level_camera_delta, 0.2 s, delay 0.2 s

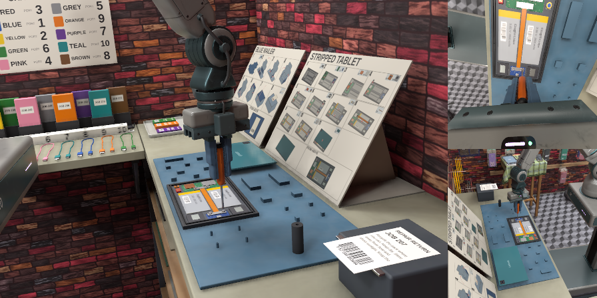R -27 265 775, -1 100 0, 89 0 45, 15. Base. Camera 359, -2 28 96, 100 8 0

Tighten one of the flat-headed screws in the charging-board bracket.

R500500499501389499485 B500500500
